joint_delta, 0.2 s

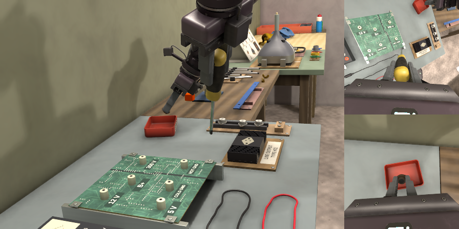R joints 90 36 -123 77 -31 -18 -50, 678 -233 79, 58 0 -81, 1 -100 1, 18. L joints 117 69 -115 110 -60 25 104, 485 218 274, 13 -48 -87, -58 -74 33, 30. Torso joints 732. Base. Camera 421 832 397, 21 -93 -30, -98 -20 -8

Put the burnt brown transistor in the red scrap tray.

R495506491488543506477482 L505500503500494504501470 T495 B500500500
